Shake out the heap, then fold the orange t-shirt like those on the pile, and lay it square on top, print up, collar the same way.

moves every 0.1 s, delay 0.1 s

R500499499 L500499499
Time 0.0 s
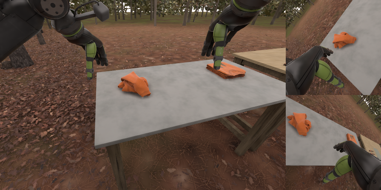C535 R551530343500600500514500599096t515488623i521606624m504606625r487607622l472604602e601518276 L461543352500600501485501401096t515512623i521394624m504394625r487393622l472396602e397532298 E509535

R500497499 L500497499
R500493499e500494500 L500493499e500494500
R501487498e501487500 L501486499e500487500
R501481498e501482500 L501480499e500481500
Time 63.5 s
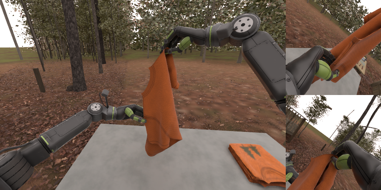C522 R521507371442571541442429541000t518553619i522561627m503551624r487549622l473552609e589542295 L504575367587524456455501411022t515474624i521439626m504436625r487436622l473437609e410578304 E505522

Lt500496500i500506500m500505500r500505500l500504500
Lt499496500i500506500m500505500r500505500l500504500
Lt499496500i500506500m500505500r500505500l500504500
Lt500496500i500506499m500505500r500505500l500504500
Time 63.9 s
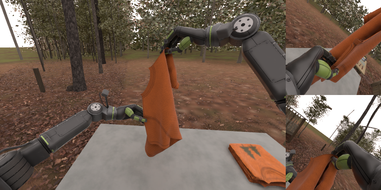C522 R521507371442571541442429541000t518553619i522561627m503551624r487549622l473552609e589542295 L504575367587524456455501411010t515469624i521446626m504443625r487442622l472442609e410578304 E505522

Lt500496500i500507499m500505500r500505500l500504500
Lt500495500m500505500r500505500l500504500
Lt500495500i500504499m500505500r500505500l500505500
Lt500495500m500505500r500505500l501505500
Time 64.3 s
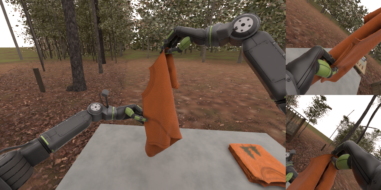C522 R521507371442571541442429541000t518553619i522561627m503551624r487549622l473552609e589542295 L504575367587524456455501411001t515466625i521451625m504449626r487449622l472447609e410578304 E505522

Lt500494500m500505500r500504500l501504500
Lm500504499
Lt502480493i498510496m500506496
Lt504464482i497519490m501511493
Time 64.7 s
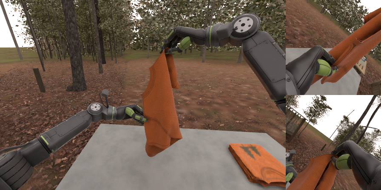C522 R521507371442571541442429541000t518553619i522561627m503551624r487549622l473552609e589542295 L504575367587524456455501411000t515464625i521450625m504451626r487453622l473451609e410578304 E505522

Lt507453471i496527485m502515491
Lt507455472
Lt507457473
Lt507458474
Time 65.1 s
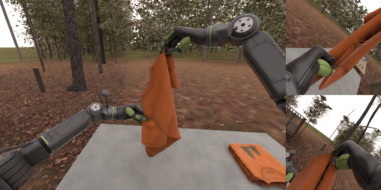C522 R521507371442571541442429541000t518553619i522561627m503551624r487549622l473552609e589542295 L504575367587524456455501411000t515460624i522449626m503453625r487453622l473451609e410578304 E505522

hold
hold
hold
hold
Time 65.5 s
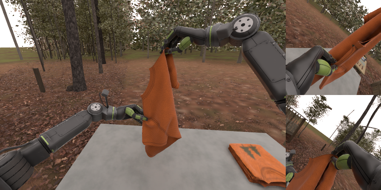C522 R521507371442571541442429541000t518553619i522561627m503551624r487549622l473552609e589542295 L504575367587524456455501411000t515459624i522449626m503453625r487453622l473451609e410578304 E505522

hold
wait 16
L498498499
R501499497500501500500 L496497499502499501500
R502499496500502500500 L494494499504499503500e494491498
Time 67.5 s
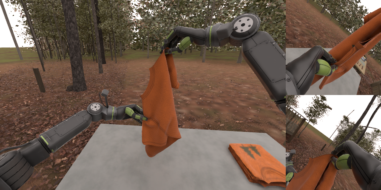C522 R521507371443571541443429541000t518553619i522561627m503551624r487549622l473552609e589543295 L503575367587525457455501411000t515459624i522449626m503453625r487453622l473451609e409578304 E505522

R504499496500503500500 L492491498505499504500
R505498495500504501500 L489488498506498504500
R506498495499505501500 L488487498507497505500
R506499495499506501500 L487485498509497506500
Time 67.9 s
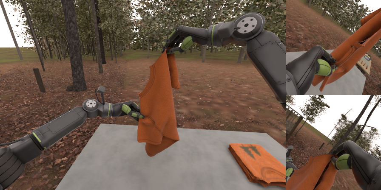C522 R523507370445571544446429545000t518553619i522561627m503551624r487549622l473552609e593543293 L499571367586534462458506410000t515459624i522449626m503453625r487453622l473451609e405573302 E505522

R507499494500507500500 L485484498510497506500
R507500494499507500500 L484483498510496507500
R508499494499508501500e512496491 L484482498511496507500
R508499494499508501500 L484481498511496507500
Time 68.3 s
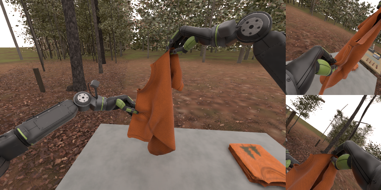C522 R526507368449571549452429552000t518553619i522561627m503551624r487549622l473552609e598542290 L492565367584548473462516409000t515459624i522449626m503453625r487453622l473451609e399567299 E505522

R509498493500508500500 L485481497511496508500
R509499494500508500500 L486480497511495508500
R509499494499508501500 L487480497511495507500
R508499494499508501500 L489480497511495507500e492482493
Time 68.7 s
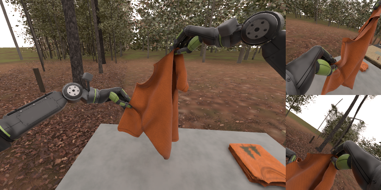C522 R530507367455571555459429558000t518553619i522561627m503551624r487549622l473552609e602541286 L485557368579560488466527410000t515459624i522449626m503453625r487453622l473451609e394560295 E505522

R508499494500507501500 L491481497510495507500
R508499494500507501500 L493480497509495506500
R508500495499507500500 L496483497508495506500
R507499495500506500500 L498481496509495506500
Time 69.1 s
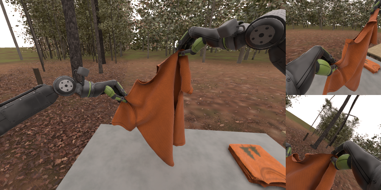C522 R534508365460571559466429562000t518553619i522561627m503551624r487549622l473552609e606541284 L482551367573568503469536412000t515459624i522449626m503453625r487453622l473451609e391554292 E505522

R507499495500506501500 L500481496508494506500
R508499494500507501500 L500479496508493506500
R508499494500507500500 L500477496509493506500
R508500494499507500500 L500476495509493506500
